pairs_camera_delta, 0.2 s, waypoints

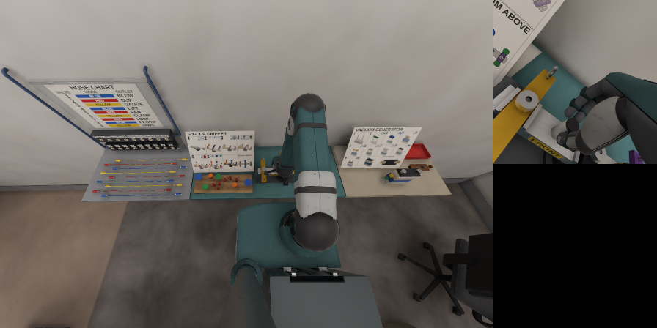R 178 25 1044, 0 47 88, 5 -88 47, 22, tips 15 28 125, 24 65 125, 6 66 125. Head 0 62. Camera 1037, 0 -47 -88

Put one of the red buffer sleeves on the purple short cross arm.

position x=-10 y=-10 z=-24 rotation rx=-0.1 ry=-0.6 rz=-1.2 grip=-1 thumb thumb_x=+0 thumb_y=+0 thumb_z=+0 index index_x=+0 index_y=-1 index_z=+0 middle middle_x=+0 middle_y=+0 middle_z=+0
